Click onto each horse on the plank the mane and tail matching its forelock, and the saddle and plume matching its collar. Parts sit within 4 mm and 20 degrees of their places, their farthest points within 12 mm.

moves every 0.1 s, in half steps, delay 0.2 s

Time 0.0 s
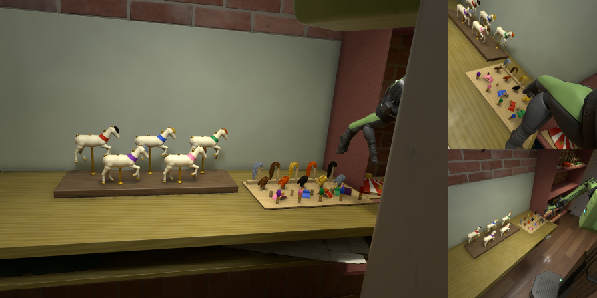C514 R604558484500600500445500584096t515488623i521606624m504606625r487607622e646452429

hold
R500504500
R500516500e500518500
R500534500e501534498
R498548500e503548495
R498558500e505558488
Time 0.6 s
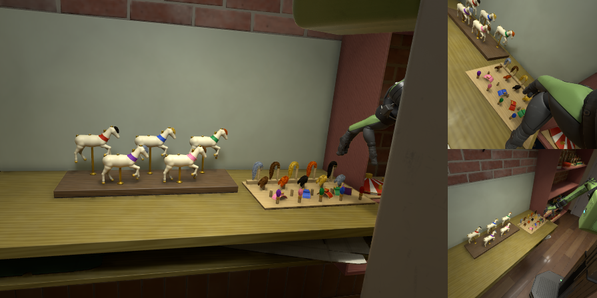C514 R604560484500600500445500584096t515488623i521606624m504606625r487607622e646454429

R498558500e506556490
R497554503e503550495
R497552505e500546500
R495550505e499542502
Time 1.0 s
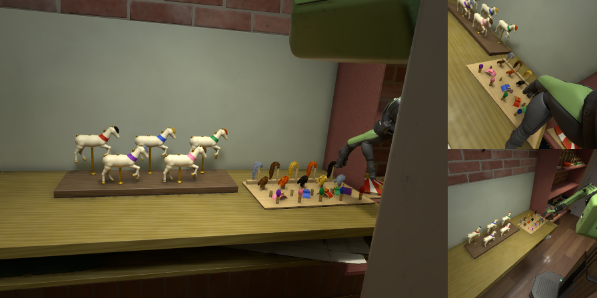C514 R604571484500600501446499584096t515488623i521606624m504606625r487607622e647465428

R497540505e493534512
R497522503e495518512
hold
hold
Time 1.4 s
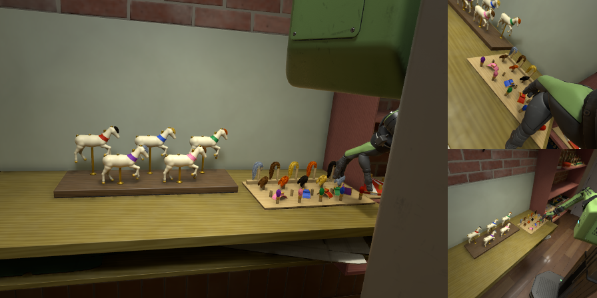C514 R604580484500600500445500584096t515488623i521606624m504606625r487607622e646474429

hold
hold
hold
Ri499500500m500496500
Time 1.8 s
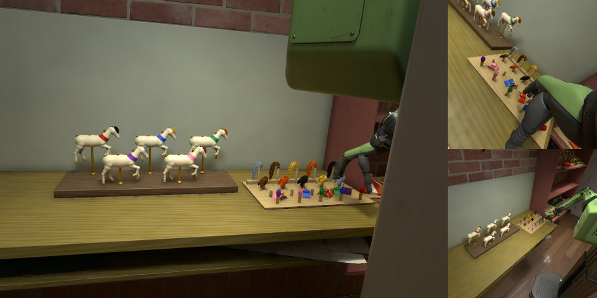C514 R604580484500600500445500584096t515488623i521606624m504606625r487607622e646474430

Ri497500500m500476497r500484501
Ri496500500m501449480r500456492
Ri495500500m502445456r502438465
Rm502466457r503452448
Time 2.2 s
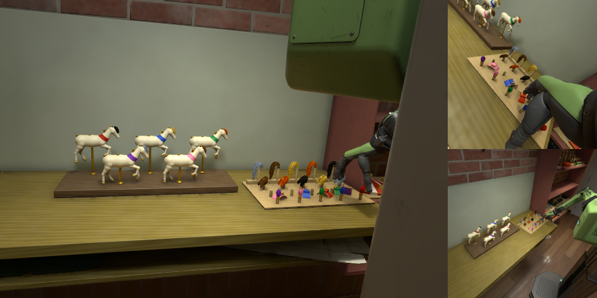C514 R604580484500600500445500584096t515488623i520606624m504599625r487603622e646474429

Rm501488473r502478457
hold
Rm500499495r500499494
Rr500501496
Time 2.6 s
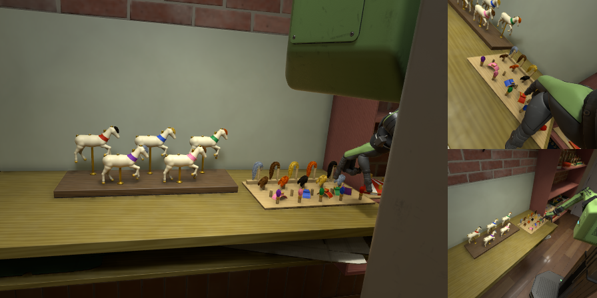C514 R604580484500600500445500584072t515488623i515605624m506544579r490539571e646474429

hold
hold
hold
hold
hold
